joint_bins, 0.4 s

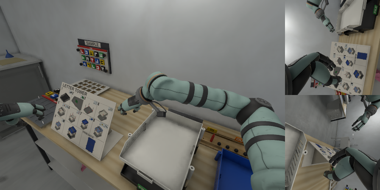R joints 66 71 -47 116 93 -69 -6, 523 -192 278, 52 -21 -83, 27 96 -7, 25, tips 13 20 104, 18 58 105, 3 58 105. L joints 66 57 -35 109 91 -75 -1, 550 131 324, 55 5 -84, -27 95 -12, 28, tips 12 -19 105, 18 -60 106, 3 -60 105. Torso joints 284. Base. Head -26 26. Camera 122 -40 616, 76 -39 -51, -44 -90 4

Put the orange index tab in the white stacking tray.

125 134 129 127 128 129 133 81 128 128 128 128 128 128 128 128 128 128 128 128 128 128 128 128 89 128 128 128 128 128 128 128 128 128 128 128 128 128 128 128
